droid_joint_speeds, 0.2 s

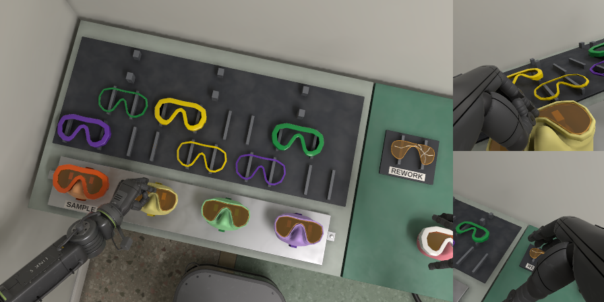R joints 128 83 -110 109 -75 61 -146, 478 -320 294, -1 46 -89, 100 3 0, 81, tips 12 -9 104, 18 87 105, 3 88 106, -10 88 102, -23 85 88. L joints 96 90 -125 120 23 -7 88, 461 294 77, 25 -50 -83, -96 0 -29, 0, tips 18 -37 68, 15 -41 105, 5 -37 62, -8 -34 55, -19 -33 50. Torso joints 657. Base. Camera 446 114 1146, 14 2 -99, 21 -98 1

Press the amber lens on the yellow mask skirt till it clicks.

[0.00, 0.00, 0.00, 0.00, 0.00, 0.00, 0.00, 0.00, 0.000, 0.000, 0.000, 0.000, 0.000, 0.000, 0.000, 0.000, 0.000, 0.000, 0.000, 0.000, 0.000, 0.000, 0.000, 0.01, 0.00, 0.00, 0.00, 0.03, 0.00, -0.03, 1.00, 0.000, 0.000, 0.000, 0.000, 0.000, 0.000, 0.000, 0.000, 0.000, 0.000, 0.000, 0.000, 0.000, 0.000, 0.000, -0.001, 0.000, 0.000, 0.00]
